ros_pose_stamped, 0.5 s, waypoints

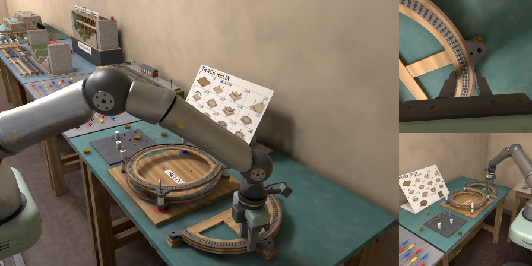R 554 -412 43, 0 0 -100, -28 -96 0, 35. Base. Camera 37 -886 691, 53 72 -45, 81 -59 3
pose: {position: {x: 0.5542, y: -0.4121, z: 0.0434}, orientation: {x: 0.990, y: -0.141, z: 0.000, w: 0.000}}
gripper: {position: 0.0346}
base: {forward: 0.0000, left: 0.0000, turn_left: 0.000}

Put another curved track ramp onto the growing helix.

pose: {position: {x: 0.5541, y: -0.4125, z: 0.0746}, orientation: {x: 0.990, y: -0.141, z: 0.000, w: 0.000}}
gripper: {position: 0.0246}
base: {forward: 0.0000, left: -0.0001, turn_left: 0.000}
